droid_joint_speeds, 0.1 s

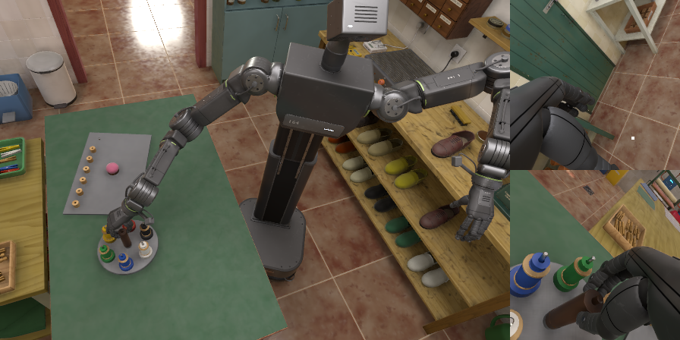R joints 11 44 -4 79 14 -68 56, 499 -540 119, 0 0 -100, 57 -82 0, 19, tips 13 24 104, 20 55 106, 5 56 105, -8 36 47, -18 36 43. L joints 32 123 -31 126 101 -43 23, 394 410 443, 0 0 -100, -100 0 0, 81, tips 13 10 103, 18 -89 104, 3 -90 105, -11 -90 102, -24 -88 86. Torso joints 926. Base. Camera 920 -146 1156, -61 -1 -79, -18 98 12

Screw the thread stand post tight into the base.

[0.04, -0.06, -0.01, 0.00, -0.11, -0.13, 0.16, 0.95, 0.010, 0.013, -0.001, -0.004, -0.016, 0.001, 0.003, -0.018, -0.002, 0.000, 0.000, 0.000, 0.000, 0.000, 0.000, 0.00, 0.00, 0.00, 0.00, 0.00, 0.00, 0.00, 0.00, 0.000, 0.000, 0.000, 0.000, 0.000, 0.000, 0.000, 0.000, 0.000, 0.000, 0.000, 0.000, 0.000, 0.000, 0.000, 0.000, 0.000, 0.000, 0.00]
